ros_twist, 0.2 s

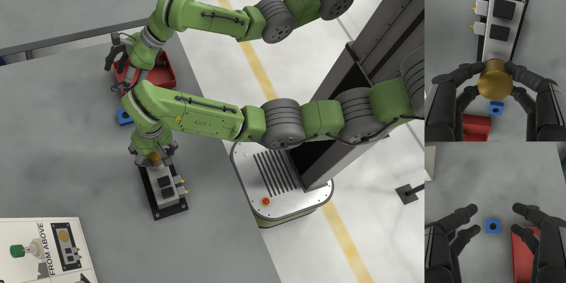R 650 -168 197, 64 1 -77, 2 -100 1, 50, tips 18 -33 146, 18 33 147, -18 33 146, -18 -32 146. L 613 40 130, 0 0 -100, 98 18 0, 25, tips 20 19 146, 18 -22 146, -18 -20 145, -18 21 145. Base. Camera 652 390 966, -21 -37 -91, -94 33 9

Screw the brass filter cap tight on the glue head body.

right_twist: {linear: {x: 0.000, y: 0.000, z: 0.000}, angular: {x: 0.00, y: 0.00, z: 0.00}}
right_gripper: {position: 0.050}
right_thumb: {thumb_x: 0.000, thumb_y: 0.000, thumb_z: 0.000}
right_index: {index_x: 0.000, index_y: 0.000, index_z: 0.000}
right_middle: {middle_x: 0.000, middle_y: 0.000, middle_z: 0.000}
right_ring: {ring_x: 0.000, ring_y: 0.000, ring_z: 0.000}
left_twist: {linear: {x: -0.001, y: -0.002, z: -0.001}, angular: {x: 0.00, y: 0.01, z: -2.07}}
left_gripper: {position: 0.010}
left_thumb: {thumb_x: 0.000, thumb_y: 0.000, thumb_z: 0.000}
left_index: {index_x: 0.000, index_y: 0.000, index_z: 0.000}
left_middle: {middle_x: 0.000, middle_y: 0.000, middle_z: 0.000}
left_ring: {ring_x: 0.000, ring_y: 0.000, ring_z: 0.000}
cmd_vel: {linear: {x: 0.000, y: 0.000}, angular: {z: 0.00}}
